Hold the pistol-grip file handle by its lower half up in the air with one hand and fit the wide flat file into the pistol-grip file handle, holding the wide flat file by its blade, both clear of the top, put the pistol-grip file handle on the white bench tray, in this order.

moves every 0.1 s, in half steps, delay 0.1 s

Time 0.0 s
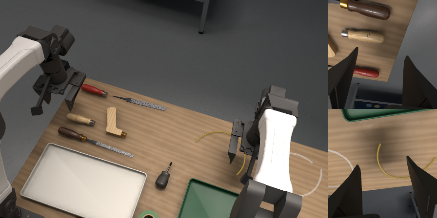C560 R565707323498600498406499533075 L427709371501600499405501533075

hold
L514504508499490497500
L539510520497476494500
L565518532497456489500
L588526543495436485500
L603530542491424483500
L611528543489416482500
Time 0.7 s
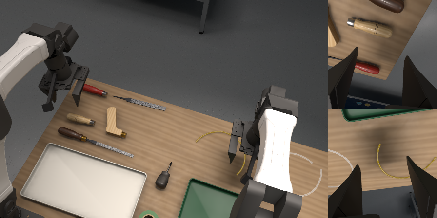C560 R565707323498600498406499533075 L432710375503600499402504520075

L617524541488410481500
L618520535484408484500
L620518531479406484500
L623518531477406484500
L623520531474406485500
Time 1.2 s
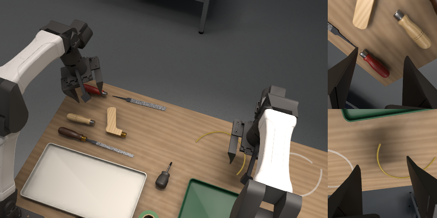C560 R565707323498600498406499533075 L449714382513599497404512475075

L618520530471406486500
L616520531468406487500
L614520530468408487500
L611520527466408487500
L610520526463408488500
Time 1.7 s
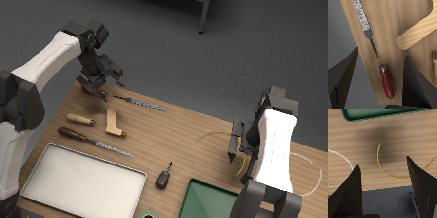C560 R565707323498600498406499533075 L470717389524597494433513427075

L603518529466416487500
L593516535474428485500
L572512532482446487500
hold
hold
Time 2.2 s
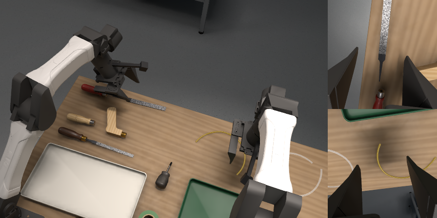C560 R565707323498600498406499533075 L484719393533594492467503406075

L519508511496486495500
L515508506498492496500
hold
L512508502499498497487
hold
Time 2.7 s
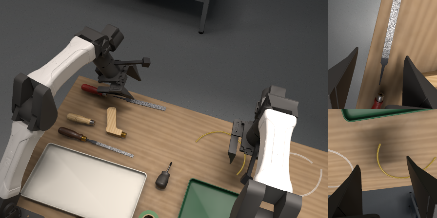C560 R565707323498600498406499533075 L486719395535593493474502403075

L505510498502498501481
L506526494502498504500
L503550490502498505496
L502576485498498508500
L501590487498498508500
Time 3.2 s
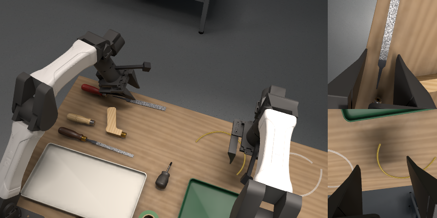C560 R565707323498600498406499533075 L485725393533594490474499403048

L505582496502498505500
L507568504
L508550507
L508546507503498502500
hold
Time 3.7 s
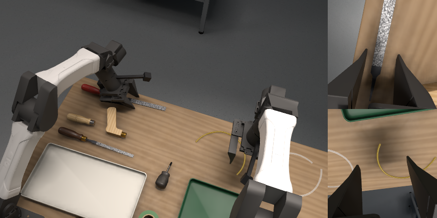C560 R565707323498600498406499533075 L485734391531594489475497403048

hold
L509550508502498504488
L510554510502498504460
L512556511502498504460
L510556510502500504478
hold
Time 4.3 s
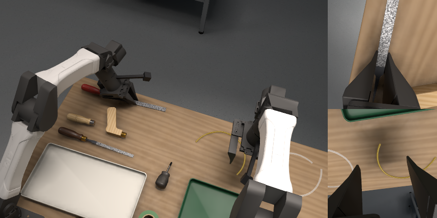C560 R565707323498600498406499533075 L485734391532594489475497403015

L504548505
L501506503502498504500
L499460502504498500500
L497428501
L497404498
L499400497502498501500
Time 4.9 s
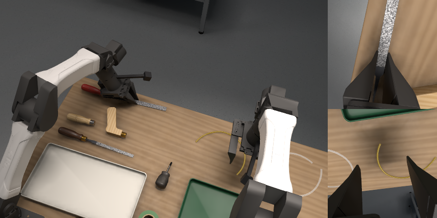C560 R565707323498600498406499533075 L485734391532594489475497403015

L501412498500498500500
L499436493
L497460489
hold
hold
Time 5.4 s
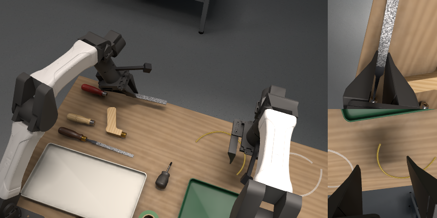C560 R565707323498600498406499533075 L485723391531594489475497403015

L523474476505510496500
L544470456507522492500
L562488420502534497500
L576504391496544500500
L586504381497550498500
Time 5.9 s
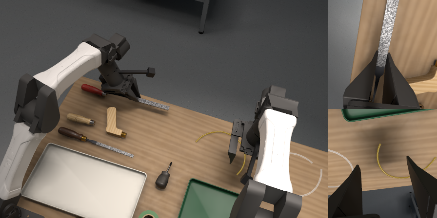C560 R565707323498600498406499533075 L489724386530595486468496405015

L587502384499550497500
L583512402501546494500
L576530423505540491500
L551554439500530496500
L528572454496522500500
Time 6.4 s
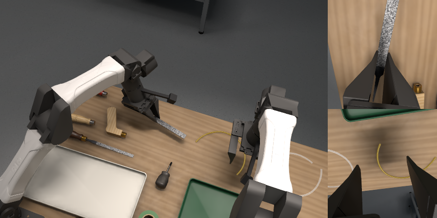C560 R565707323498600498406499533075 L504724367526594480444498417015

L511576472
L503574483
L502558492
hold
hold
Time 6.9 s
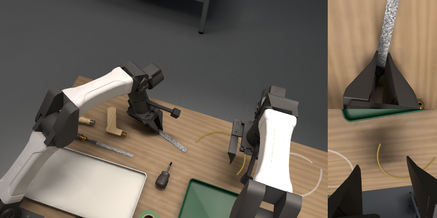C560 R565707323498600498406499533075 L506733362523594476438496421015

hold
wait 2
L500530496
L500540496
hold
L498540495496502500523
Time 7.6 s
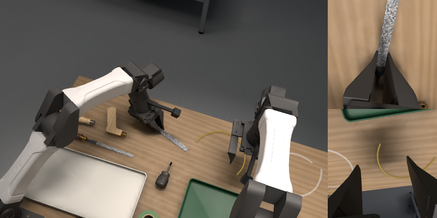C560 R565707323498600498406499533075 L507733363525594478438498421015

hold
hold
hold
hold
L487542483496504511500
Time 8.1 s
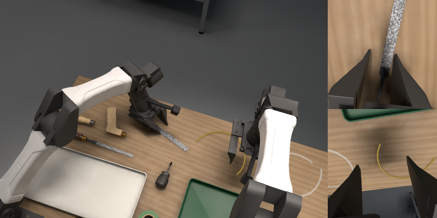C560 R565707323498600498406499533075 L508733364530593478439501421038

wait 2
L495480484501504503500
R498502503500498500500 L503426483505506496500
R489508524506486501500 L496400482507506495500
R477514544510474503500 L488386481511508497512
R461520565514458503500 L473392491516512500500
R446526580518444505500 L454416499520516505527
R437528586518436505500 L435438505526526510500
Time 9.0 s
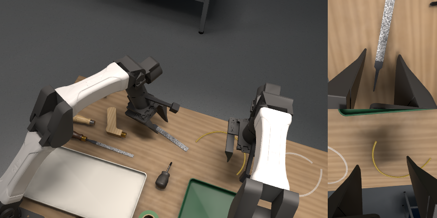C560 R564708325498600500404498527075 L507725362529593478437502422050

R433528586519434506500 L422454508532534513510
R431526585519434506500 L415460516540540514500
R428528583519432506500 L412462526545544514500
R423528578519432506500 L410464534548546513500
R418530575518432505500 L412470537549550514500
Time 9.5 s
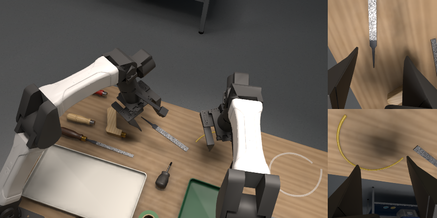C560 R550712339494599508401495486075 L495717363520597491424510436075

R415530573518432505500 L411480539547550518500
R411530571519432506500 L408488537545550521500
R407530571519432506500 L407494539543550525500
R404528567519432506500 L405498538542550526500
R398528566520432505500 L402498539541550528500
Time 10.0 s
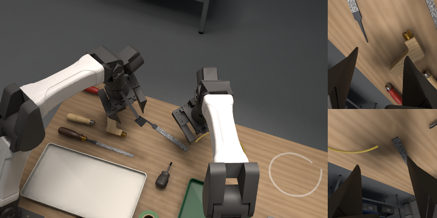C560 R536716348488598513412495453075 L482715366510599507410512458075

R397526564520434505500 L402498539540550527500
R408524553518440505500 L414496538535544524500
R424520544516452504500 L429494536530536520500
R451516534511466504500 L454490532524526514500
hold
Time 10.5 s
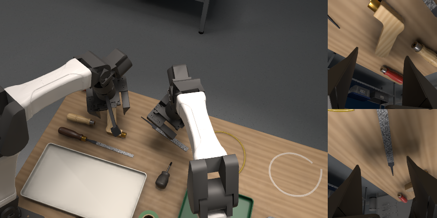C560 R519719357480596517435500424075 L465718370498597523401501485075

R485510519
hold
L494486510
hold
R492514509501498503487 L495490509505502498495
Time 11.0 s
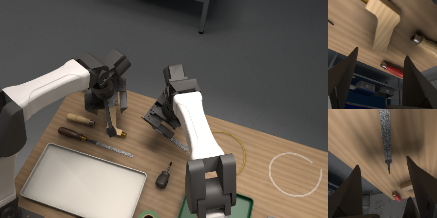C560 R517719358479596518440501420075 L464718372496596527401499490075

R497532498497504498500 L503504520505504496500
R501554487491510495490 L508522530500504496492
R501574482488512493500 L504552530498504496500
R501588478486514492496 L496580523493504501494
R496588482489514491500 L493596524492504502500
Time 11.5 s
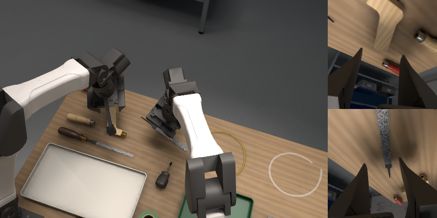C560 R517724356480597516438500422048 L464720374498596528400500491056

R494586487492514493500 L493596521491506504500
R492578491494512494500 L496582519
R493566496 L499562518
R495550502 L500542512
hold
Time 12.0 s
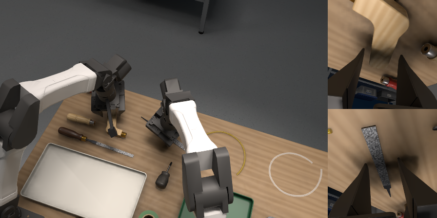C560 R517734353484598513433498426048 L463732377496597524400498492056

hold
hold
hold
hold
R493538508499500497488 L495522497497502501490
R491542511499500497460 L495522497496502502460
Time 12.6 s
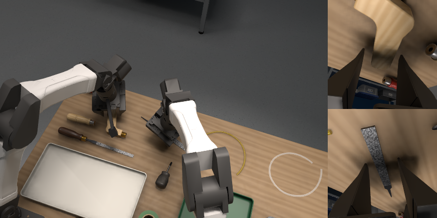C560 R517734353484598513432498427048 L464733378497597526400499493056

R494542515502500497462 L495520497496502502460
R497542517 L495518497496500502490
L495518497496500502490
R497534517 L497512498497500501490
R501500514504500498500 L502484504499502497500
R506464510505502498500 L507452508503502495500
R507436508 L507428508504502493500
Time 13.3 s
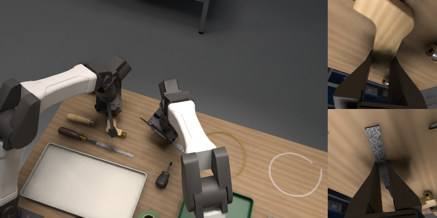C560 R516734353484598512432498427015 L464733378497597526400499493030

R506414506 L507406508
R505402503 L504398505
R504402498 L498398499
R505418491 L494416494
hold
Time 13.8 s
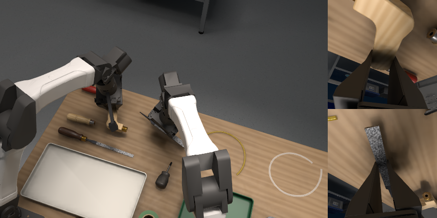C560 R517725355484598513431499427015 L465723380499596527400501493030

L492460491
hold
R501464503508504502500 L497474501503502495500
R492462502507512511500 L499470527507500483500
R479454500508526523500 L501466556515498469500
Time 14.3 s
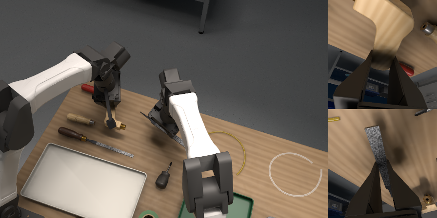C560 R517722352485598511431497427015 L464719378498597526400500493030

R465436496508540534500 L503448592523494451500
R457416491508552546500 L512428617531494437500
R451398488507560552500 L530410625535494426500
R448384486504564558500 L552396624537496420500
R444376485500564560500 L572386608537500415500
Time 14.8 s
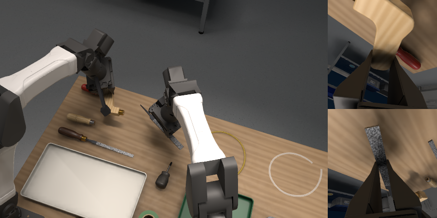C560 R513716351474595515420487441015 L462715391516593534403521488030

R442372481495564562500 L585376594537504415500
R443370475489562563500 L592364580538508413500
R442366469486560566500 L595352568538512413500
R447360463482556568500 L595344552538516413500
R449352460481554570500 L594336537538518413500
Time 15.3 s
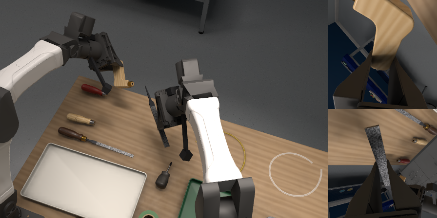C560 R506697347454585526412461472015 L473701408551571549420560494030

R454344455478550571500 L597332516537524415500
R456340452476548571500 L600334495538528416500
R459338442468544572500 L601348479537532420500
R464338434461540572500 L599366467535534423500
R468336427456536574500 L598370445537538427500
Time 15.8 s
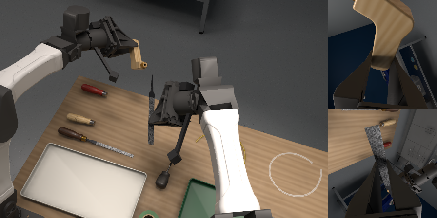C560 R500674340435569533428431503015 L488684413578535551452587513030

R474332421453532575500 L594372427540542430500
R478326414450526575500 L583384411542544434500
R481322411450522575500 L573396399542546439500
R487324421458516570500 L565416385544546442500
R494334441469510563500 L557432376543546449500
